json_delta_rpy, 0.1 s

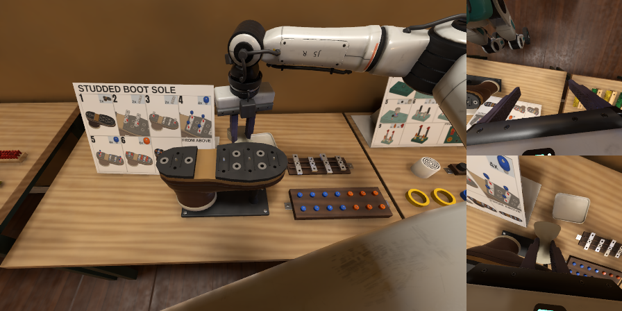R 493 -160 896, 2 1 -100, -11 -99 -1, 27. L 366 381 1088, 0 0 -100, 0 100 0, 128. Base. Head -18 52. Camera 142 -23 1306, 59 -19 -79, -31 -95 0

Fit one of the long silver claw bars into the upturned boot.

{"right": {"position": {"x": 3.8, "y": -7.1, "z": -1.3}, "rotation": {"roll": 0.6, "pitch": -1.0, "yaw": 6.3}, "grip": 0.17}}
